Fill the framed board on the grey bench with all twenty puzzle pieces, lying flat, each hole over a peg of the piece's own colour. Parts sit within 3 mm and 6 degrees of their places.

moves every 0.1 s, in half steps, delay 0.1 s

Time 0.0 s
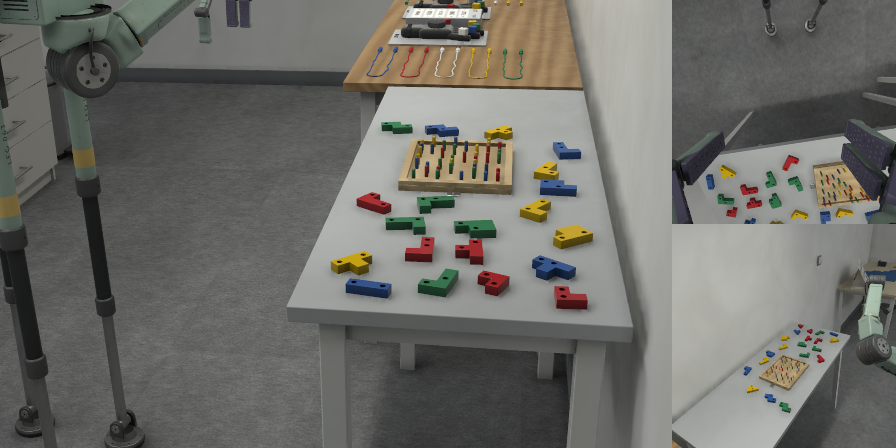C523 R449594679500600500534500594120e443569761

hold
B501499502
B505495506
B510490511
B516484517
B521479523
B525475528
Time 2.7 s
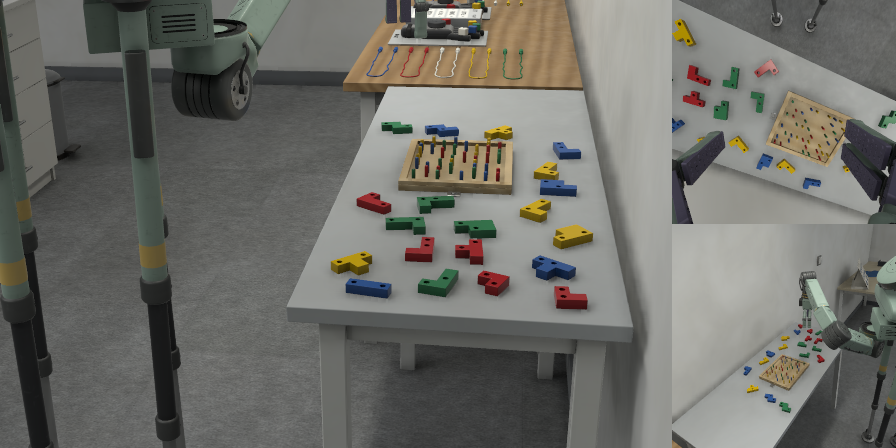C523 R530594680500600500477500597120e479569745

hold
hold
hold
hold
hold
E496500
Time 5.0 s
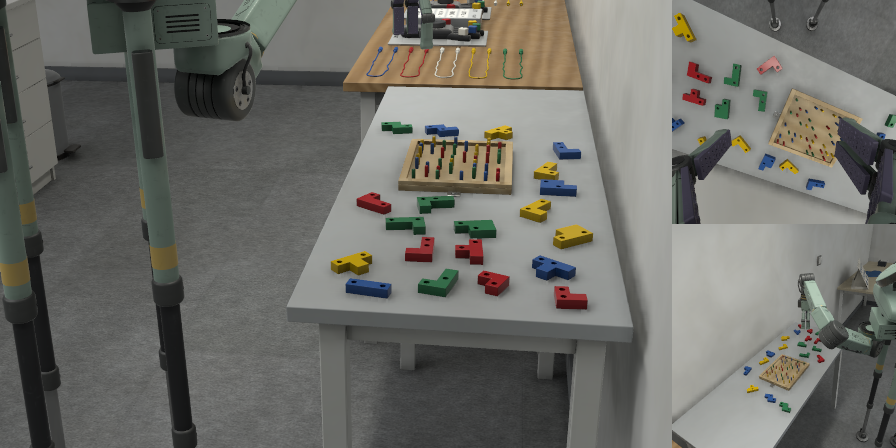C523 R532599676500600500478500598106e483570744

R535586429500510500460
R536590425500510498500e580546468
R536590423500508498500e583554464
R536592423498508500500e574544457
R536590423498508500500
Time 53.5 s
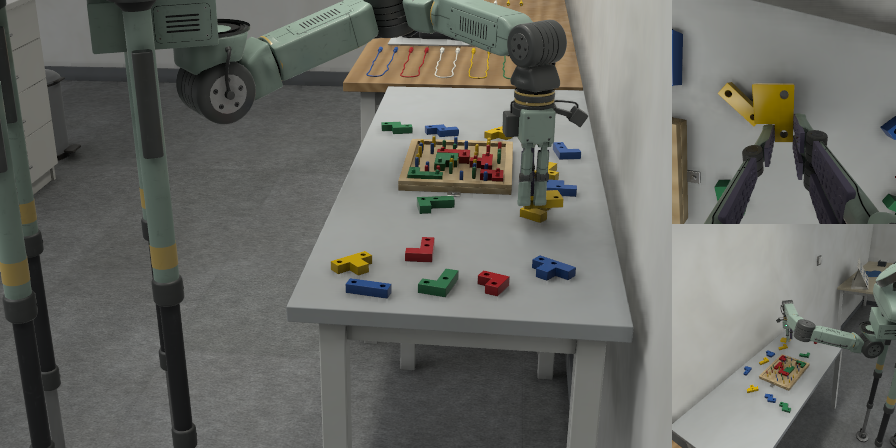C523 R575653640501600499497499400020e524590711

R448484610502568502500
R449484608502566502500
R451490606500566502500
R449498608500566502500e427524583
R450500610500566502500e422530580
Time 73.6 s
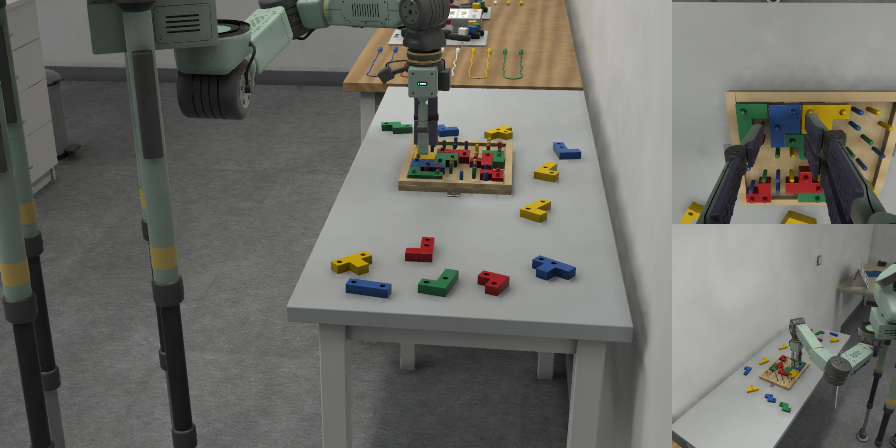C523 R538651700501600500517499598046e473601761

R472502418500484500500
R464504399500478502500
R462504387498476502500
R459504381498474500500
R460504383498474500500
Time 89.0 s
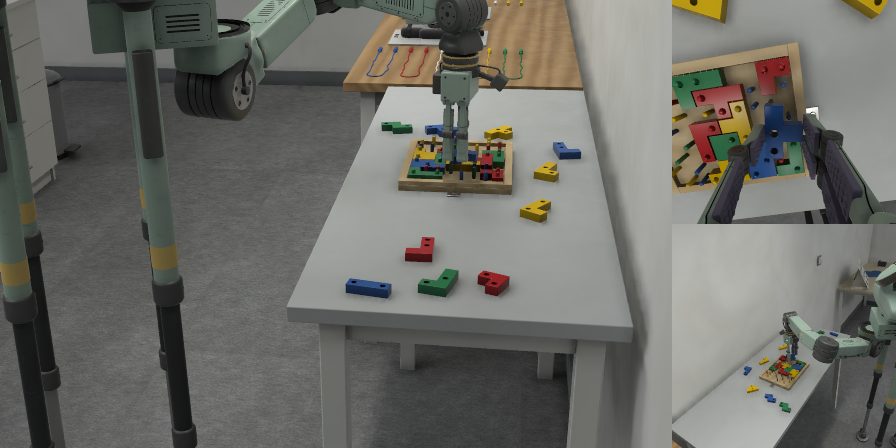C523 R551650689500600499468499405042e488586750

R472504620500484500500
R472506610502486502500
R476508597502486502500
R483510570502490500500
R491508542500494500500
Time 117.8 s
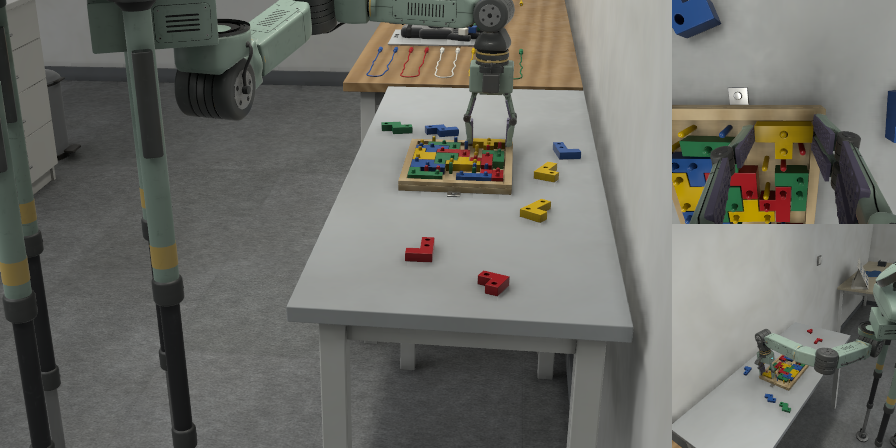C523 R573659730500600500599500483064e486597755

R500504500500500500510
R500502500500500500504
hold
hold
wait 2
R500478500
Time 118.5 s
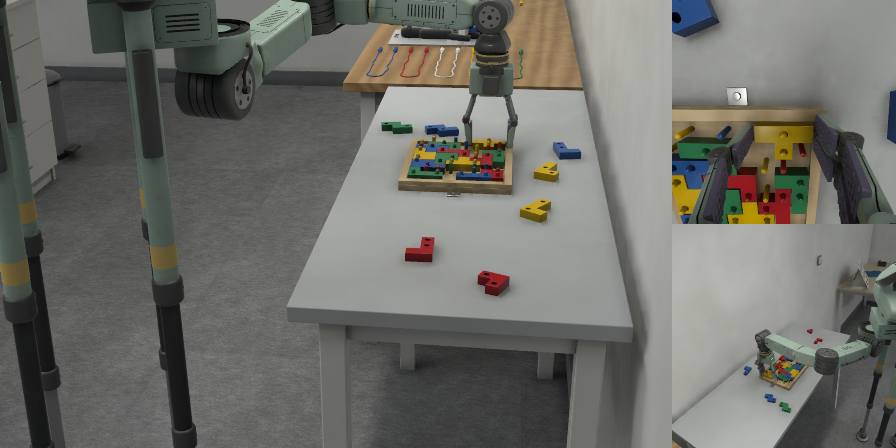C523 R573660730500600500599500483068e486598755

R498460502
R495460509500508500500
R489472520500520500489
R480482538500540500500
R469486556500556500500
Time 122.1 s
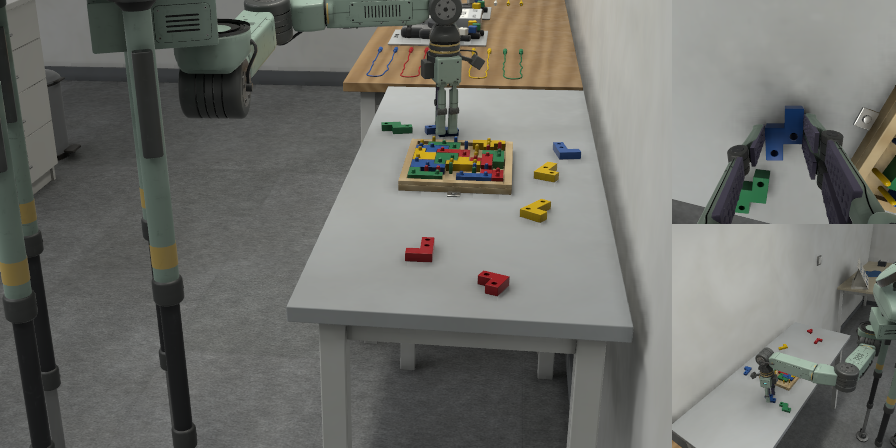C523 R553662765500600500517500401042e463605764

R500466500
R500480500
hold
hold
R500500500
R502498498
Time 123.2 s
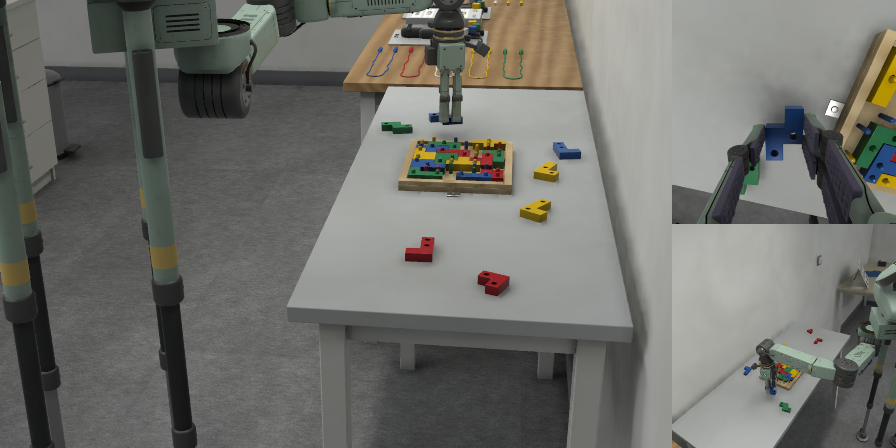C523 R555654759500600500511500401042e465601763

R525490398500528500500e540494487
R525504398500528500500
R521510411498524500500
R516510438498516500500
R510508462498510500500
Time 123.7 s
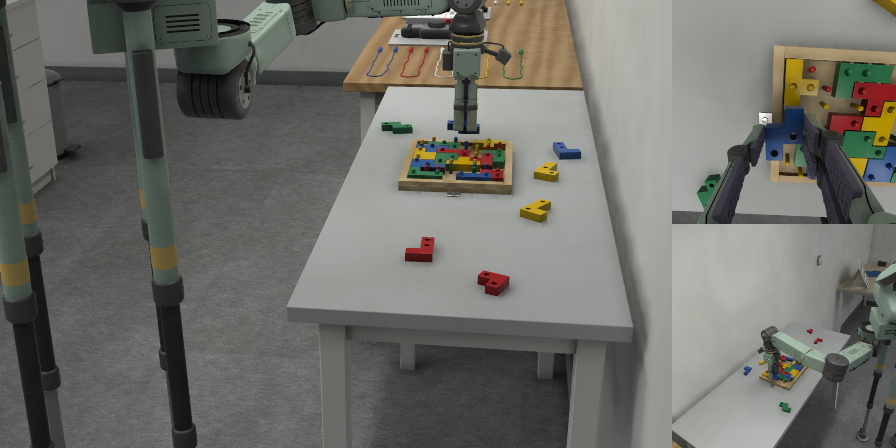C523 R562651733500600500486500401042e475599760

R503504481
R501502494500502500500
hold
hold
hold
R498504502
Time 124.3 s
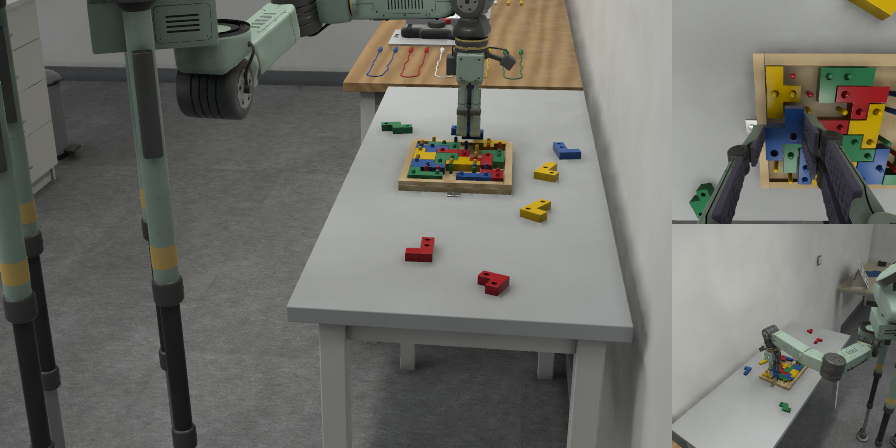C523 R562652729500600500483500401042e478600759

R498508502500500498500
R498512502
R500510502
R500510502
R500508500
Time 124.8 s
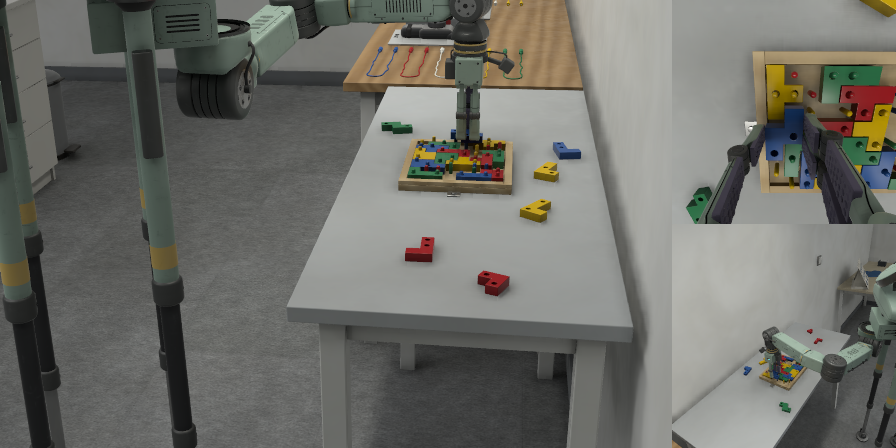C523 R562654729501600500483500401042e477601760

R500508500
R500506500500500500510
R500502500500500500504
hold
hold
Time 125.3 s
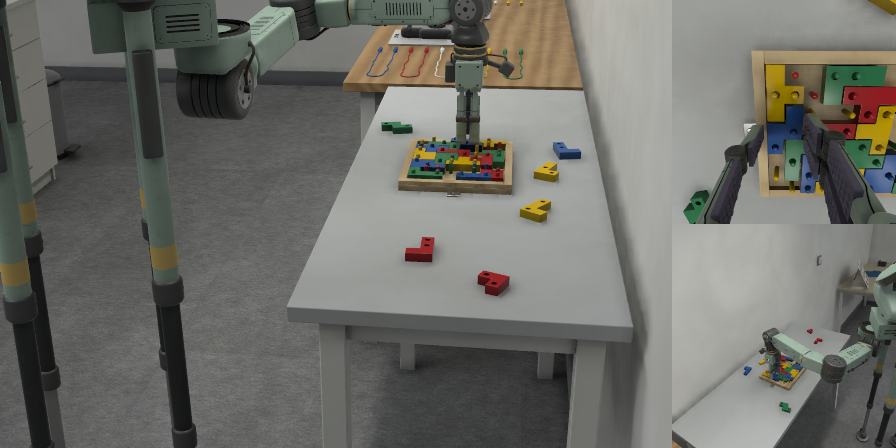C523 R562656729501600500483500401046e477602760

hold
hold
R500480500
R498462502
R491468510
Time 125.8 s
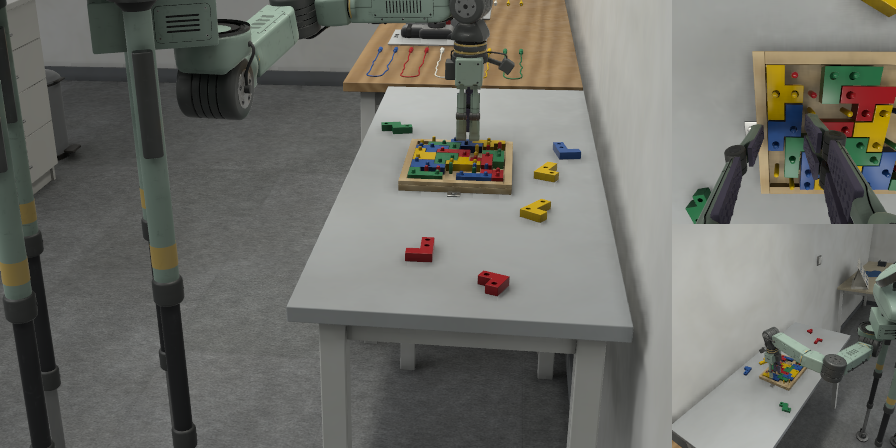C523 R562653729501600500483500401046e477601760

R482490523500496500511
R465502546500492502500
R449504568500490500500
R435506584500488500500
R429508595500488500500
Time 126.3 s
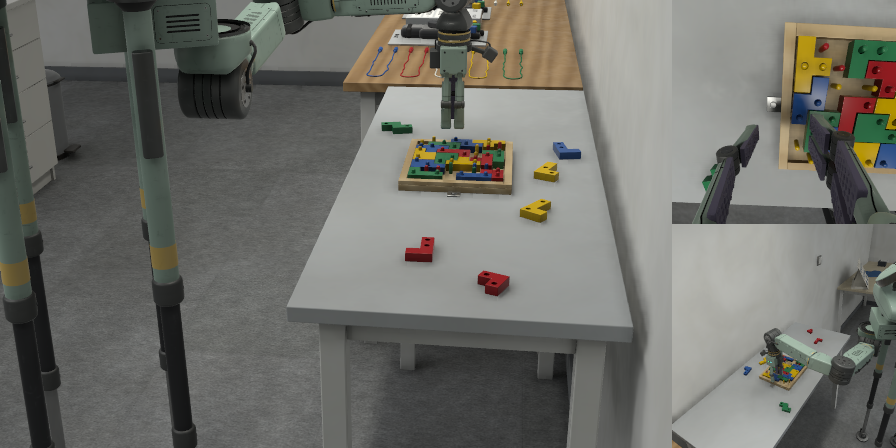C523 R553651741501600500488500401057e468599762

R427508598500486502500
R427506596500486502500
R432506589500488502500
R442506577500490500500
R457504558500492500500
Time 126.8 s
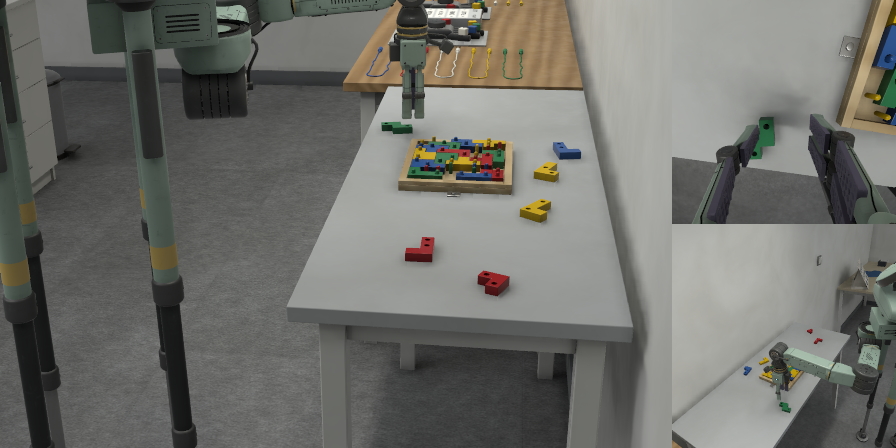C523 R535653765500600500500500400057e447601766

R472502537500494500500e474508500
R489502516e494508501
hold
hold
hold
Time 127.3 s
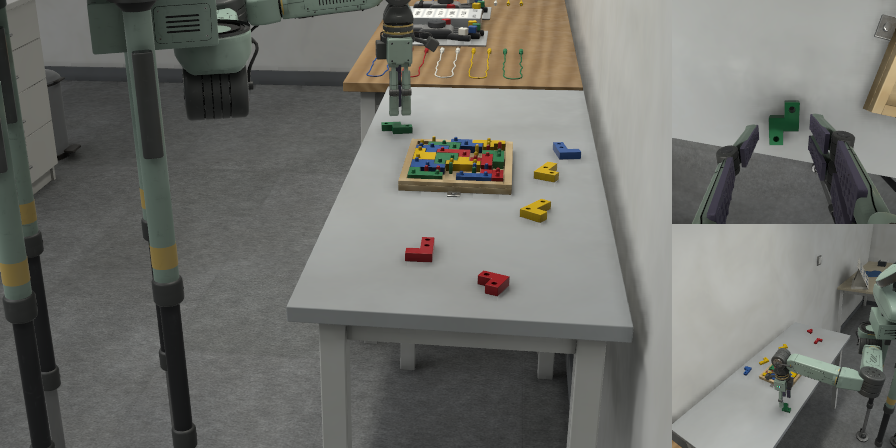C523 R530653772500600500504500400057e440603766

R500518498500500502500
R498534498
R498540500
R498534500
R500522500
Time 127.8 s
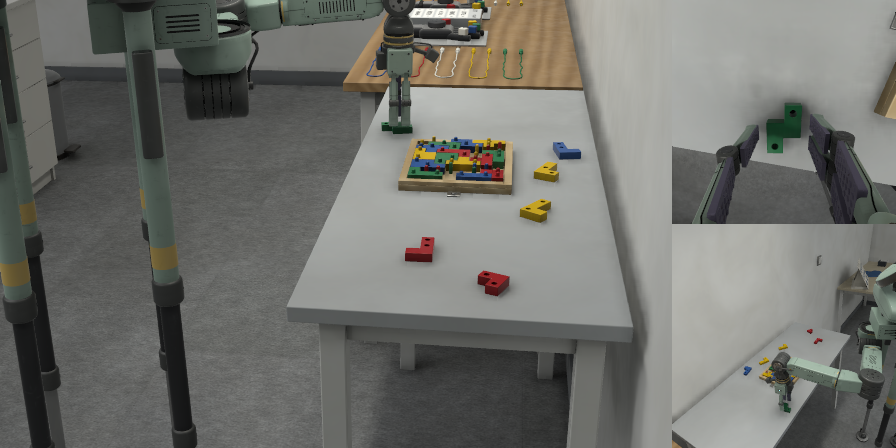C523 R530659772499600500504500400057e440605766

R500512500502500500500
hold
hold
hold
R500500500500500500479
hold
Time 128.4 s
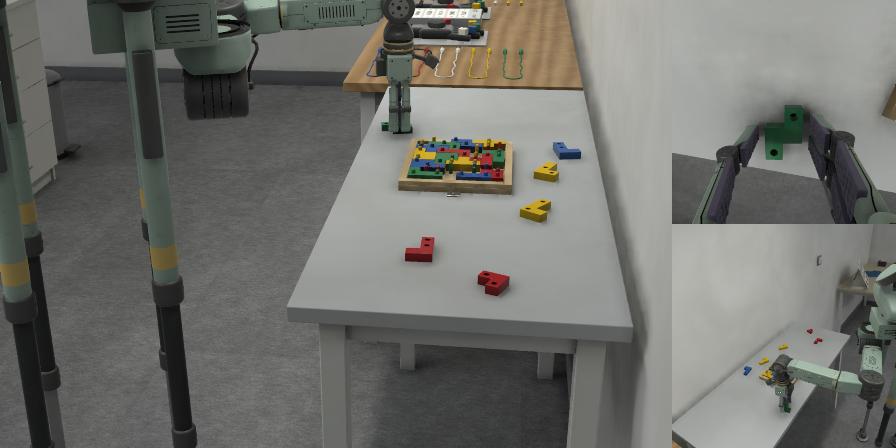C523 R530662772500600501504501400057e440607766

hold
hold
hold
hold
R500488500
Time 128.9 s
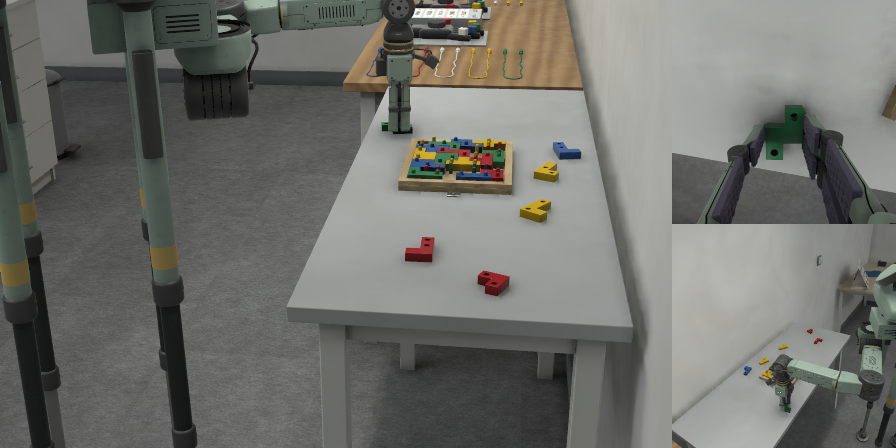C523 R530662772500600501504501400042e440607766

R500470500
R500466500
hold
R502496500
hold
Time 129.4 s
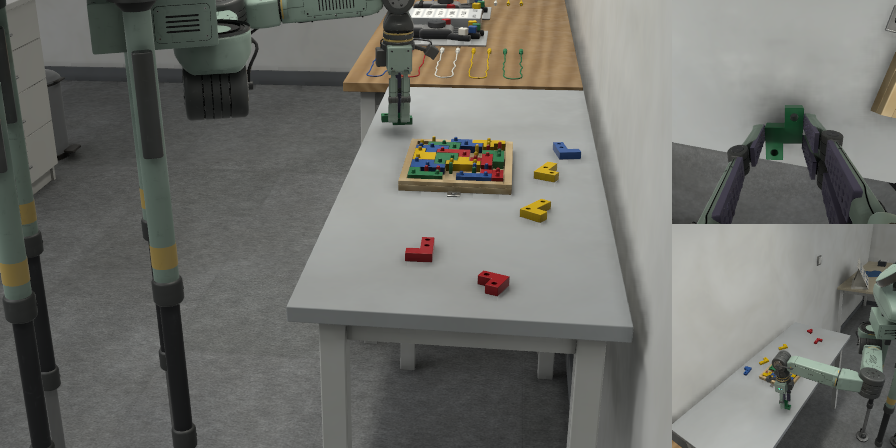C523 R530657772500600501504501400042e440604766

hold
R504494487
R509484470500502500500
R518470440500504500500
R528460414500506500500
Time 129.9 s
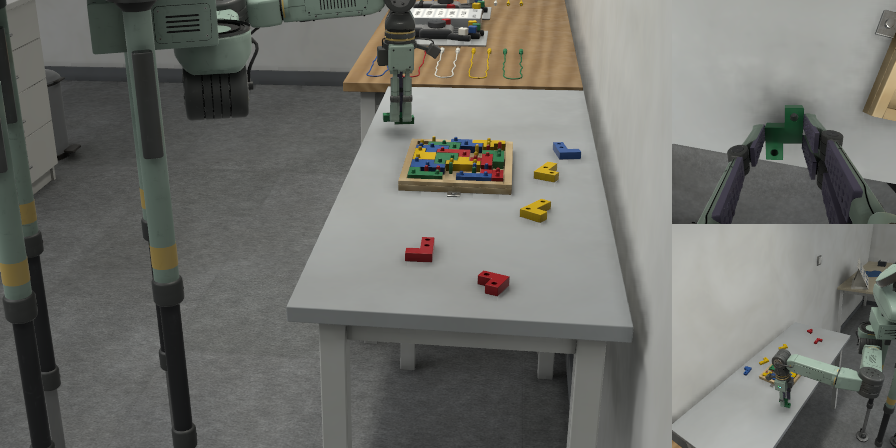C523 R531656769500600501503501400042e441603766

R534470393498508500500
R539486382498510500500
R540498378498510500500
R540500378500508500500
R540500376498508500500
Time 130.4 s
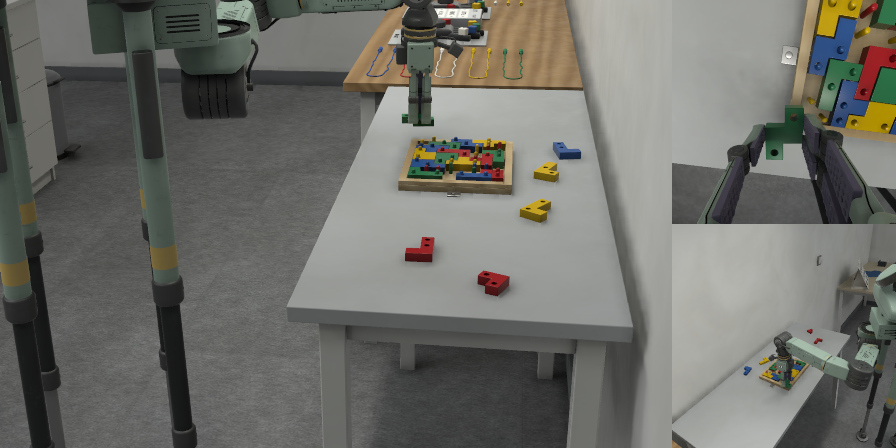C523 R540650741500600501495501400042e453598765

R540500376498510498500e582496482
R539502374498510498500e591498474
R540504376500510500500e590496470
R537506384500508500500
R532508401498506498500
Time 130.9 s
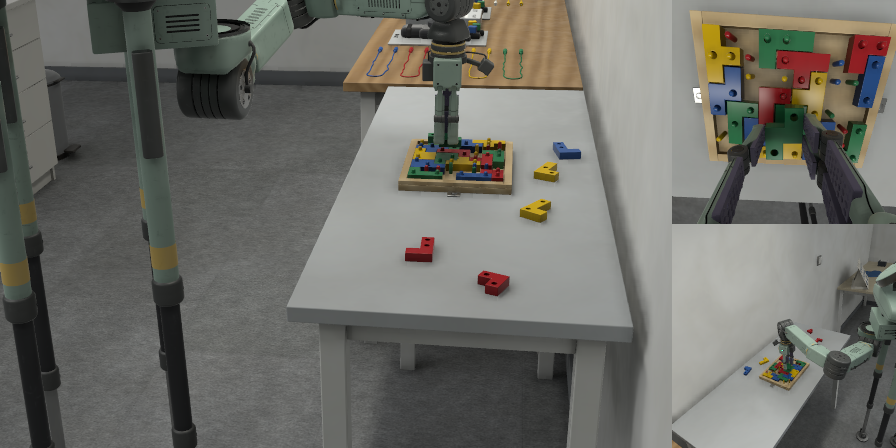C523 R550650708500600501487501401042e476596759

R522508429498506498500
R515508457
R507504483
hold
R500500500
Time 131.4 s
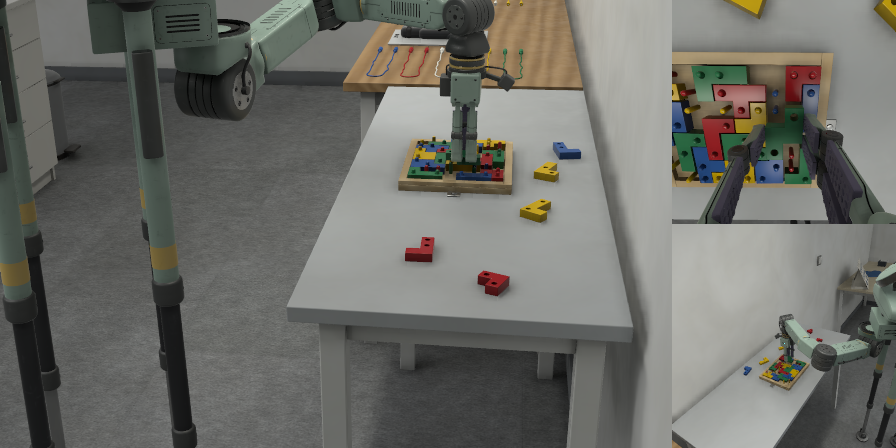C523 R556652691500600500483500401042e489595752

hold
hold
R498504500
R496508501
R498512500
R500512502
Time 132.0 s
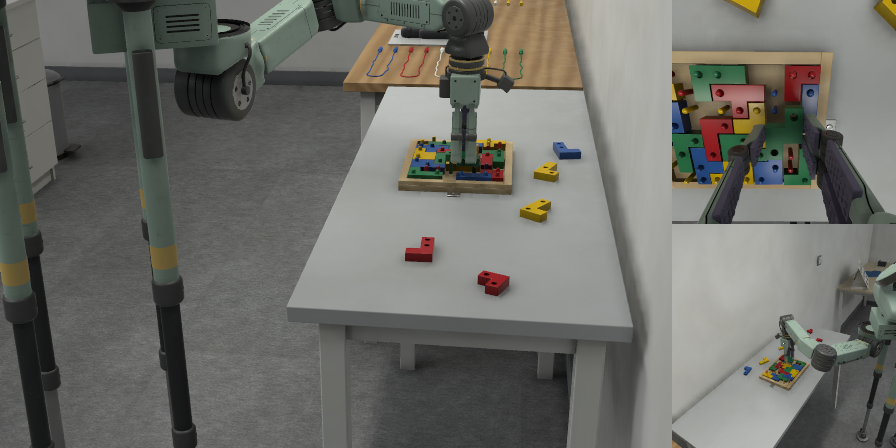C523 R556652691500600500483500401042e489595752

R500510500
R500510500
R500508500
R500504500500500500510
R500502500502500500504
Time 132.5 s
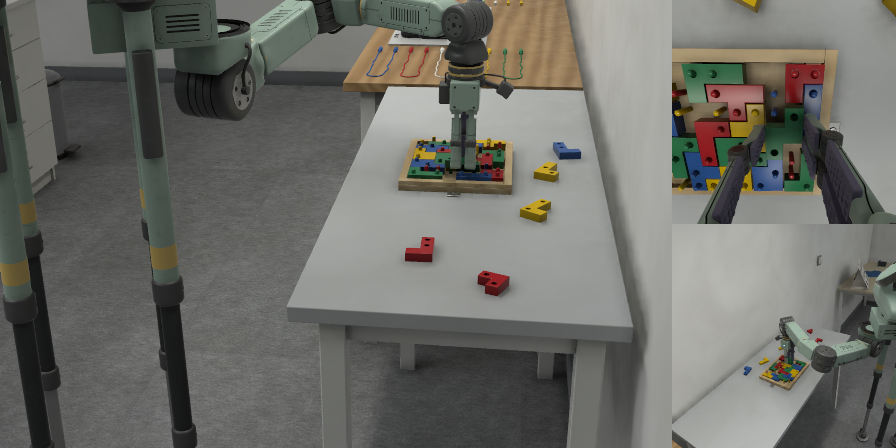C523 R555656691500600500483500401042e489597753

hold
hold
hold
hold
hold
R500478500
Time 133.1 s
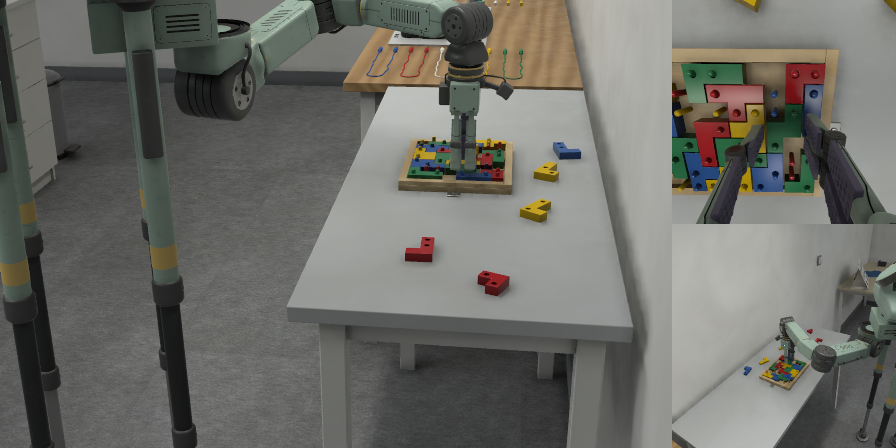C523 R555656691500600501483501401046e489596753

R500460498
R496468487
R491490471500500500533
R482502442
R473504413
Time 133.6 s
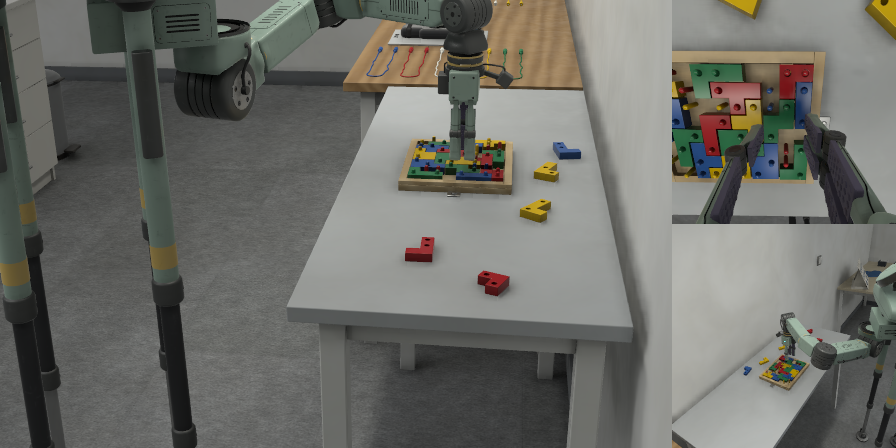C523 R555650689500600501483501401046e490593751

R465506392
R464506382
R461504379498498502500
R460504375
R460506375e566492426
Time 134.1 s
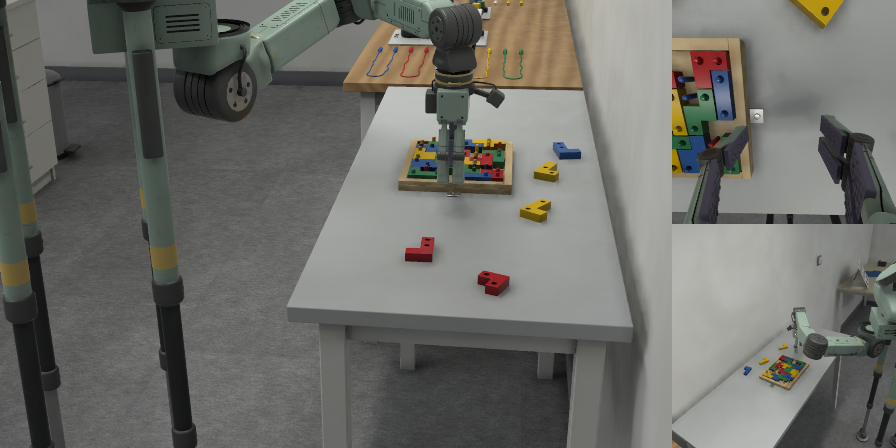C523 R546651661500600501484501401079e503589740

R461506377e565494418
R461506377498498500500e561492408
R461504379e555490403
R465504388
R469504404
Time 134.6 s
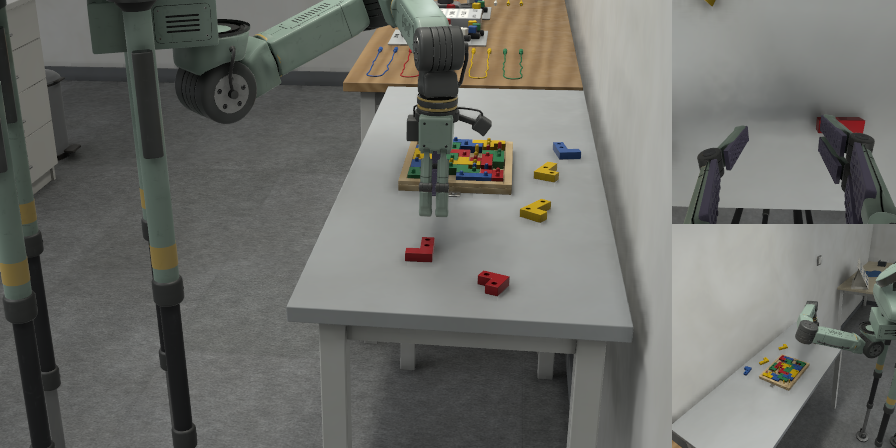C523 R535653628500600501485501401079e520587717

R478504431
R486502456
R495500481
hold
hold
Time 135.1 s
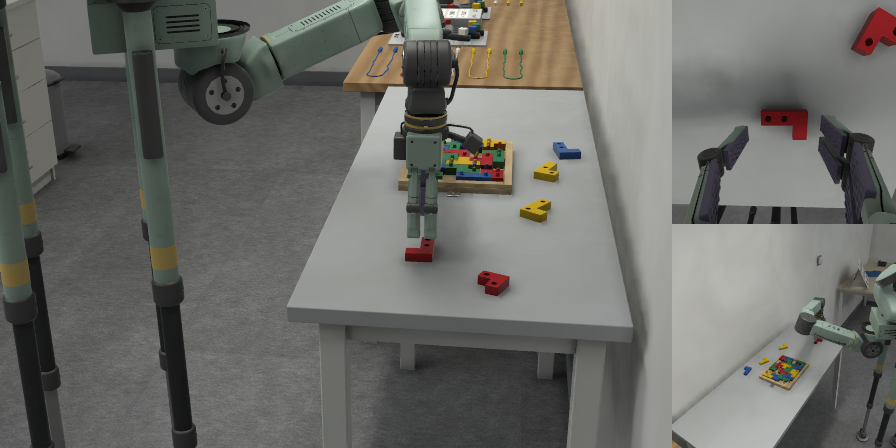C523 R530654612500600501485500401079e526585702

hold
R500520502
R500536502500498498500
R500540502
R500534502
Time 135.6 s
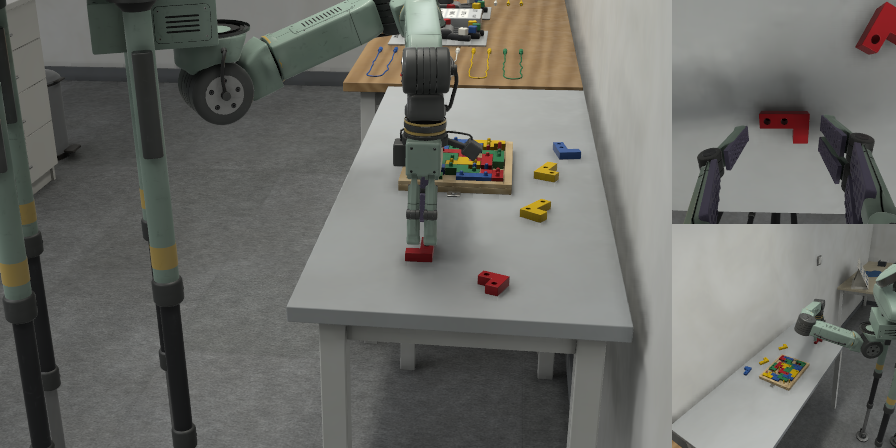C523 R530656612500600500485500401079e526587702

R500522500
R500512500
hold
hold
R500500500500500500479
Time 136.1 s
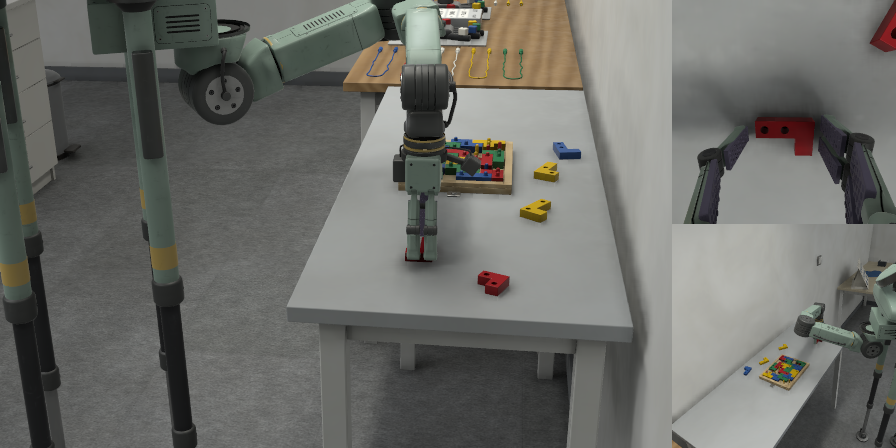C523 R530663612501600500486500401079e527589702

hold
hold
hold
hold
hold
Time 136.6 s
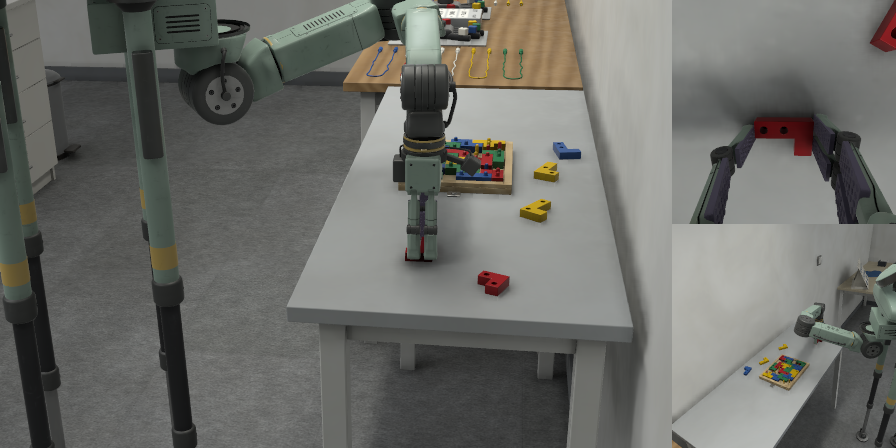C523 R530663612501600500486500401064e527589702

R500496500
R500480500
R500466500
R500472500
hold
